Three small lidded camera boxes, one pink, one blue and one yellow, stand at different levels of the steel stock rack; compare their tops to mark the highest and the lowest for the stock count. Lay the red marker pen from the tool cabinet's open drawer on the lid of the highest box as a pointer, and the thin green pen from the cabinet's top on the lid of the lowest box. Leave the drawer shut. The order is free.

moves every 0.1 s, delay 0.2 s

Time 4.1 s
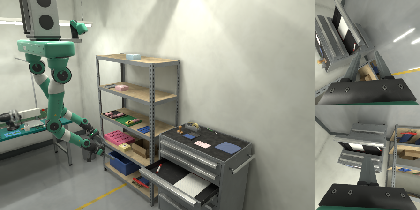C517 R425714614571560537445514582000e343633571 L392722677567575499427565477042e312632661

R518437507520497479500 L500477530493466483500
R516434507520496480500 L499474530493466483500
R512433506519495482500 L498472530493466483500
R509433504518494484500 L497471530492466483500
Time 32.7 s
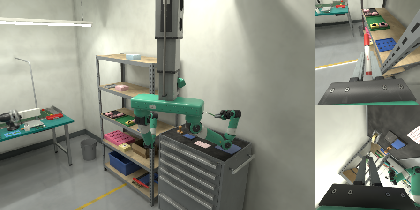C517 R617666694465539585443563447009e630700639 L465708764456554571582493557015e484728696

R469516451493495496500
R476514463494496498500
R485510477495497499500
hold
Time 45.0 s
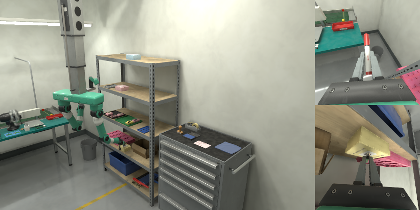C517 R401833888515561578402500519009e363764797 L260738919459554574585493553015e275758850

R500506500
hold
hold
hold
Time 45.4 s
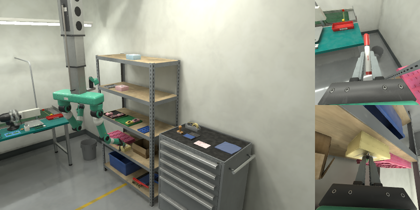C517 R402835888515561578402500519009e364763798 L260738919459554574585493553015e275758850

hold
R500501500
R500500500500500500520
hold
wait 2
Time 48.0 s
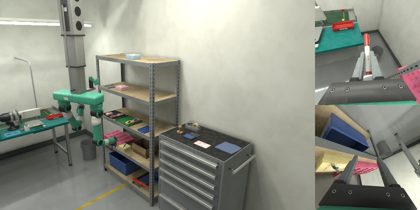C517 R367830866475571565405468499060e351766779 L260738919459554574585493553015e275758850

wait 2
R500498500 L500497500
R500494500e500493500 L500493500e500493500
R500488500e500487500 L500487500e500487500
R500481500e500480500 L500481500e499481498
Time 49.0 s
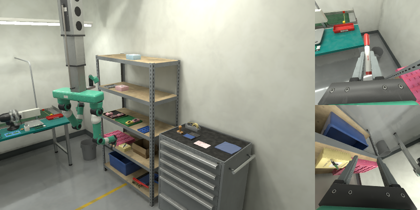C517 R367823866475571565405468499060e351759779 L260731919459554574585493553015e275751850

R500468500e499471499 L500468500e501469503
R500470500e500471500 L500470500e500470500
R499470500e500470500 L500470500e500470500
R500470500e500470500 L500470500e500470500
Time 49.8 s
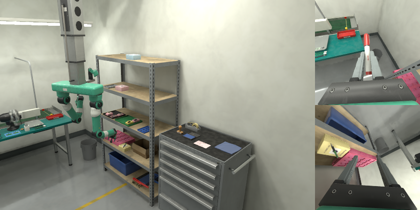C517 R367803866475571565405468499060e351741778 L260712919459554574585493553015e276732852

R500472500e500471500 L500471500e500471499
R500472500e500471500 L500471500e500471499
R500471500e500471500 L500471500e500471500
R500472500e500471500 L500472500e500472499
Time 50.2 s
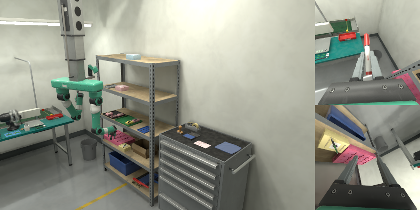C517 R367795866475571565405468499060e351732778 L260703919459554574585493553015e276723852

R500471500e500471500 L500471500e500471500
R500471500e500471500 L500471500e500471500
R500471501e500471500 L500471500e500471500
R500472500e500471500 L500472500e500471499
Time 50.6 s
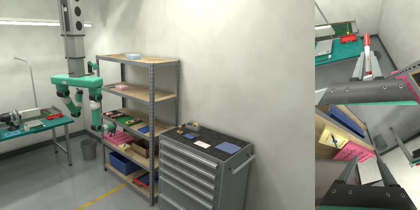C517 R367785866475571565405468499060e351723778 L260693919459554574585493553015e276715852

R500471500e500471500 L500471500e500471499
R500470500e500470500 L500470500e500471500
R500470500e500470500 L500470500e500470500
R500470500e500470500 L500470500e500470500
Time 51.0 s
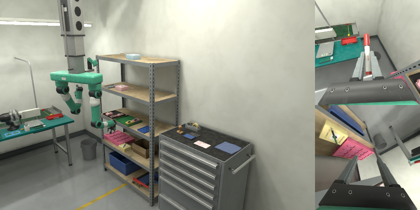C517 R367777866475571565405468499060e351714778 L260685919459554574585493553015e276706851

R500472500e500470500 L500472500e499471498
R500476500e501470501 L500476500e498473495
R500481500e501474501 L500481500e497478493
R500487500e501482501 L500487500e498485495
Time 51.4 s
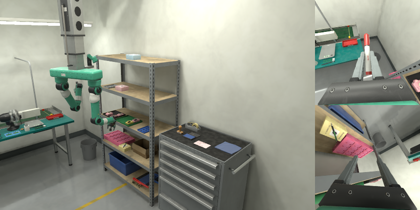C517 R367767866475571565405468499060e351705778 L260676919459554574585492553015e276697851

hold
hold
hold
hold
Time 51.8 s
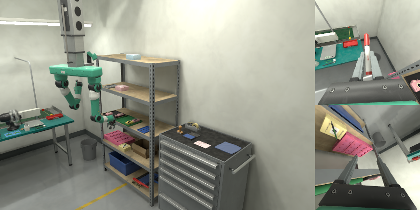C517 R367765866475571565405468499060e351701779 L260674919459554574585493553015e275693850

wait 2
R500498500 L500498500
R500494500e500494500 L500494500e500494500
R500489500e500489500 L500489500e500489500
R500483500e500481500 L500482500e500482499
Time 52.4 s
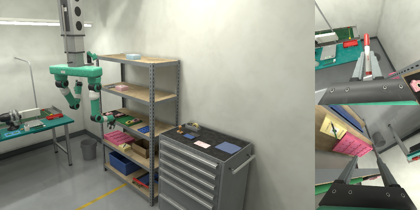C517 R367765866475571565405468499060e351701778 L260673919459554574585493553015e275693850

R500477500e500476500 L500477500e500476499
R500471500e500472499 L500471500e501471502
R500465500e499471499 L500465500e502468505
R500465500e499470498 L500465500e503467505
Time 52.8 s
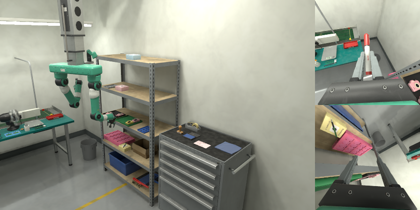C517 R367758866475571565405468499060e351694778 L260667919459554574585493553015e275687850

R500465501e499470499 L500465500e502468505
R500468501e500470499 L500468500e501469503
R500470500e500471500 L500470500e500470500
R500471500e500471500 L500471500e500471500
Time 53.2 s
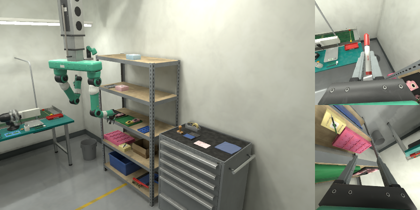C517 R367746866475572565405468499060e351685778 L260655919459554574585493553015e276677852

R500472500e500471500 L500472500e500472499
R500471500e500471500 L500471500e500471500
R500471500e500471500 L500471500e500471499
R500470500e500470500 L500470500e500470500
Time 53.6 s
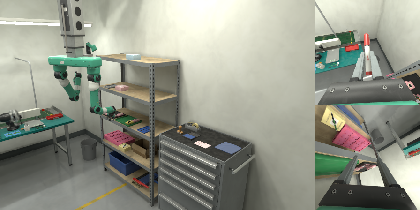C517 R367739866475571565405468499060e351676778 L260647919459554574585493553015e276668852

R500471500e500470500 L500471500e500471499
R500470500e500470500 L500470500e500470500
R500471500e500470500 L500471500e500471499
R500470500e500470500 L500470500e500470500
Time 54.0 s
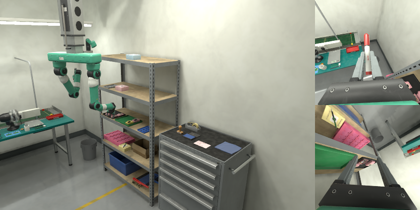C517 R367730866475571565405468499060e351667778 L260638919459554574585493553015e276659852

R500470500e500470500 L500470500e500470500
R500470500e500470500 L500470500e500470500
R500471500e500470500 L500471500e500470500
R500470500e500470500 L500470500e500470500
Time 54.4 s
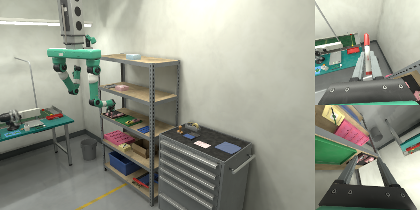C517 R367720866475571565405468499060e351658778 L260628919459554574585493553015e276650852

R500470500e500470500 L500470500e500470500
R500469500e500470500 L500469500e500470500
R500470500e500470500 L500470500e500470500
R500471500e500470500 L500470500e500470500
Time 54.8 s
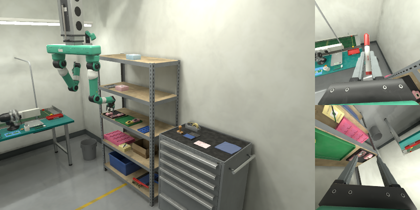C517 R367712866475571565405468499060e351649778 L260620919459554574585493553015e276641852

R500473500e500470500 L500473500e499471498
R500476500e501470501 L500476500e498474494
R500481500e501475501 L500482500e497479493
R500487500e501483501 L500488500e498485495
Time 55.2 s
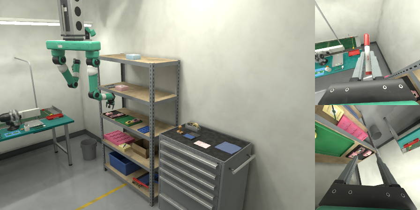C517 R367702866475571565405468499060e351640778 L260611919459554574585493553015e276632851

hold
L500497500
hold
hold
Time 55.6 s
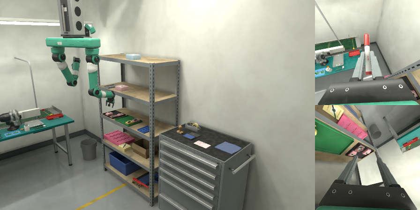C517 R367700866475571565405468499060e351636779 L260609919459554574585493553015e275628850

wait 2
B498496495
B495490486
B491481473
B486473462
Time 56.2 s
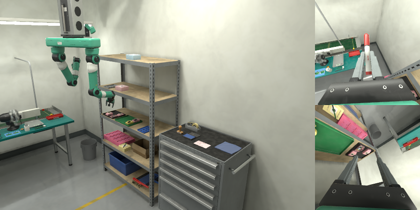C517 R369700864476571566405468500060e352636777 L262608918460554574585493551015e277628849

B482465451
B478458441
B475453433
B472448426
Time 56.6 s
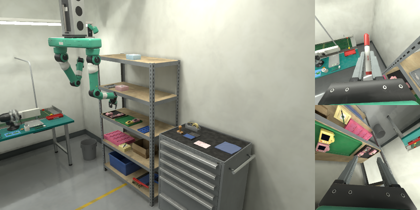C517 R383700848483571568406468510060e358636760 L283608913468554578590493542015e293628841

B469445421
B468442416
B467441414
B467441414
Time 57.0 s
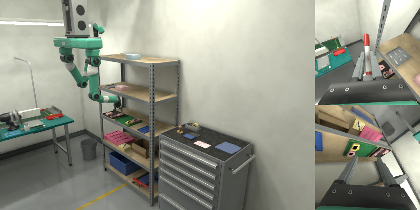C517 R408700807499571570411468532060e362636730 L326608894487554583598493520015e317628824

B467442416
B468444419
B470447423
B473452430
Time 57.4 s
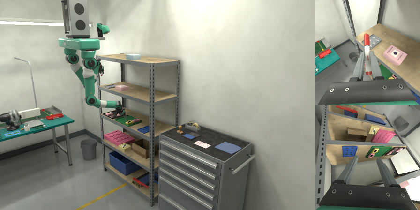C517 R423700761515571568421468552060e360636698 L363608865507554584600493496015e338628799

B477457438
B481463447
B485470457
B489478468
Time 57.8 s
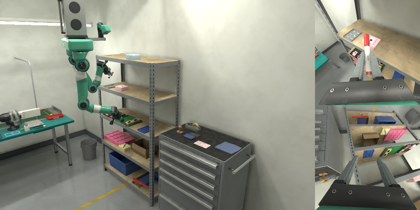C517 R426700729526571565430468564060e353636674 L384608841520554582598493480015e349628778

B493486480
hold
hold
hold
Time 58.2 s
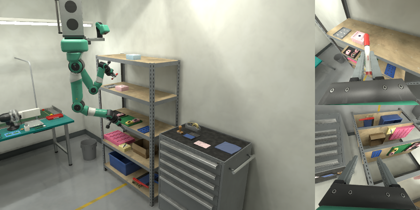C517 R426700712532571562436468569060e350636666 L393609827527554580596493472015e352628770

hold
R500500500
hold
hold
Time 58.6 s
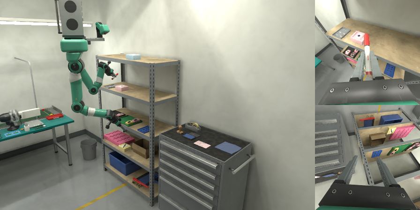C517 R426700713532571562436468569060e350636666 L393608828527554580596493472015e352628770

L505489503502498500500
L510476506504495500500
L517458510506490499500
L520445513507486499500
L522436513508483499500
L522431512507482500500
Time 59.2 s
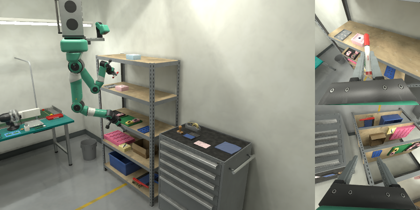C517 R426700713532571562436468569060e350636666 L396601830523551583597493478015e362622771

L521428511507483500500
L522426512506485501500
L524426514504489501500
L527428516502492502500
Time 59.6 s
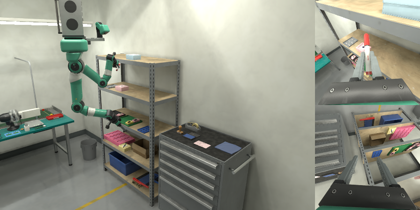C517 R426700713532571562436468569060e350636666 L404578834505544590600494498015e380605773

L532432520500498503500
L536437525498504504500
L542447531494511505500
L547458534491518505500
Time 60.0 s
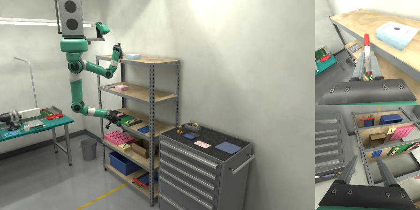C517 R426700713532571563436468569060e350636666 L411559838497543590600497504015e391583777

L549472535487523505500
L549484533484526505500
L543496529482526504500
L536504523482524503500
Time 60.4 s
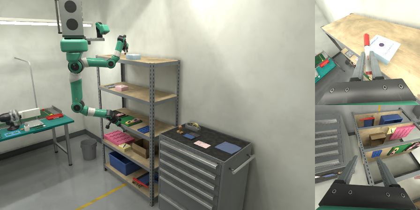C517 R426700713532571563436468569060e350636666 L427545850511554584599503485015e392562786

L526509516483519501500
L518510510486514500500
L511508506490509500500
hold
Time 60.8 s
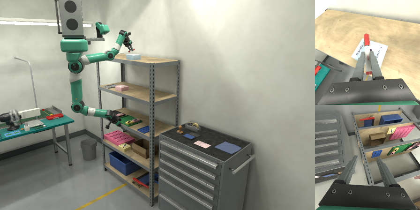C517 R426700713532571563436468569060e350636666 L437546856525568569593502464015e388549795

L503504502496503500500
hold
hold
hold
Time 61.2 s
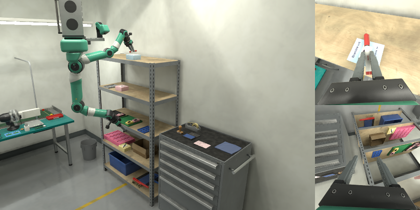C517 R426700713532571562436468569060e350636666 L438548857528572564592500460015e386547797

L500500500
hold
L500501500
L499505503
L499511507
L498514510501500500500
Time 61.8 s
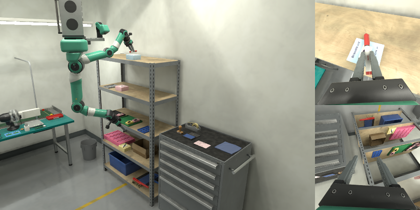C517 R426700713532571562436468569060e350636666 L438548857528572563591500459015e386547797

L498515511
L499513508
L499511505
L500508502
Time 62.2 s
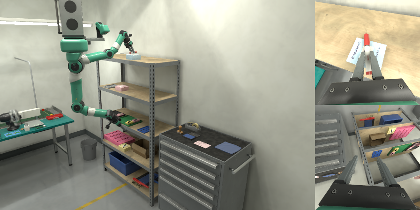C517 R426700713532571562436468569060e350636666 L438553860528572564591500459015e385551799

L500506500
hold
hold
hold
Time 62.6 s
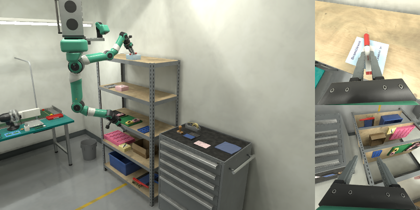C517 R426700713532571562436468569060e350636666 L438555860528571564591500460015e386553799

L500500500
L500499500500500500520
hold
hold
hold
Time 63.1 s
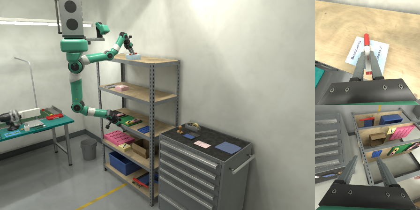C517 R426700713532571562436468569060e350636666 L438554860528572564591500459035e386553799

L500499500
L500494500
L500487500
L501472501503500497500
L502457503507500493500
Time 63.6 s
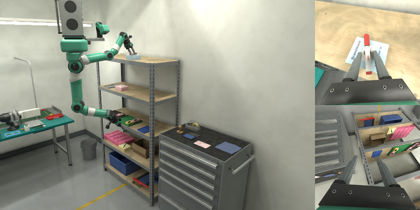C517 R426700713532571562436468569060e350636666 L438553860528572564591500459035e385552799

L504446507513500489500
L507442511518500486525
L509445514521500486500
L510452515521501488500
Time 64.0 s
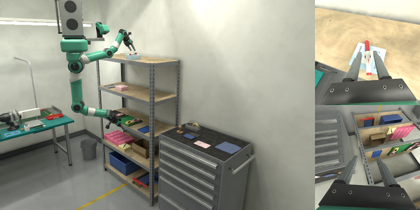C517 R426700713532571562436468569060e350636666 L438541861533564569591497459035e385546798

L509461513518502491500
L507470510514502494500
L504480506510502497500
L502489503
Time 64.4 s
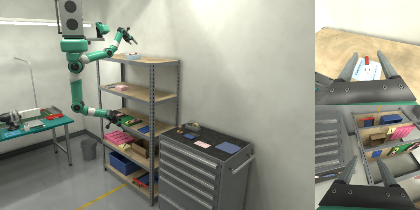C517 R426700713532571562436468569060e350636666 L441526866541543580590494457060e386547798

hold
hold
hold
hold
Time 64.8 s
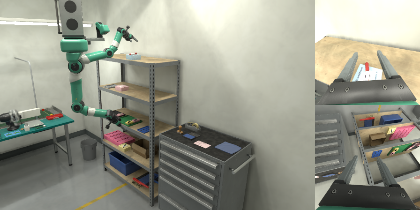C517 R426700713532571562436468569060e350636666 L442523866543538582590495456060e386548798

hold
hold
hold
hold
